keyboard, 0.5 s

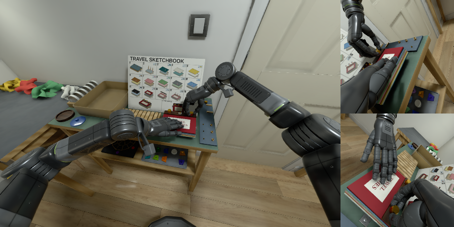R 102 378 412, -5 100 -1, -100 -5 2, 13, tips 15 33 124, 24 61 126, 6 61 125, -10 40 66, -21 39 59. L -30 426 284, 9 99 8, -77 12 -62, 30, tips 56 -104 75, 27 -143 96, 4 -153 102, -18 -145 98, -40 -123 85. Base. Head 4 33. Camera 1257, -1 68 73, 100 1 0

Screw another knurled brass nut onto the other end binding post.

R> k1 e31 x13 thumb 0 7 -3 index -1 -5 -2 middle 0 -5 -2 ring 0 0 -4 little 1 0 -4 L> x15
